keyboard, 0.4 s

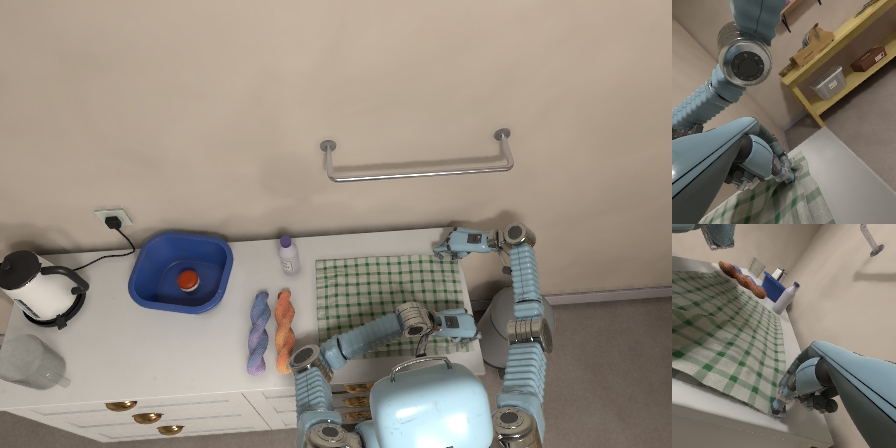R 324 1394 711, -5 100 2, -97 -5 24, 6, tips 17 67 127, 16 110 127, 7 69 81, -9 63 72, -20 61 63. L 336 1394 448, 4 100 1, -99 4 -11, 0, tips 17 -77 127, 20 -91 126, 7 -72 70, -10 -65 57, -22 -62 51. Camera 2232, -2 86 52, 100 2 0

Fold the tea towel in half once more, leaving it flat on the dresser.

R> f2 x6 thumb 0 6 0 index 1 -8 0
